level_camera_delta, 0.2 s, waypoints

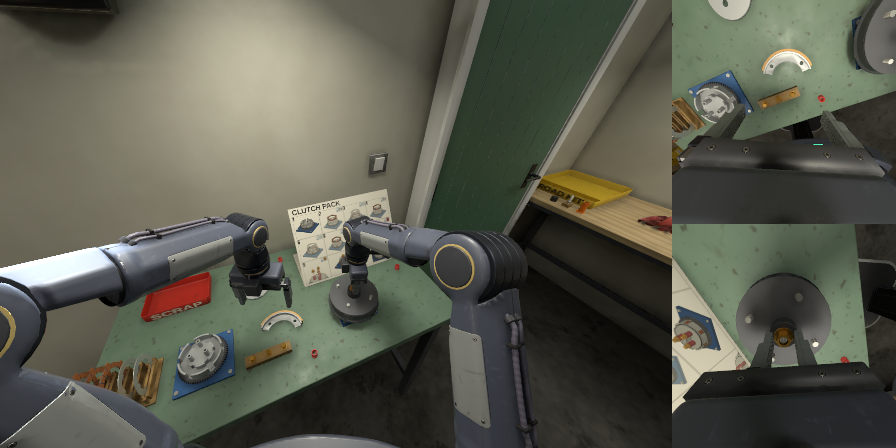R 61 589 467, 0 100 0, 8 0 -100, 29. L -180 498 346, 0 100 0, 100 0 -7, 110. Base. Camera 704, 0 59 81, 100 0 0

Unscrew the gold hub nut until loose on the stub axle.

R499500500500558500500 L500500500500500500500 B500500500
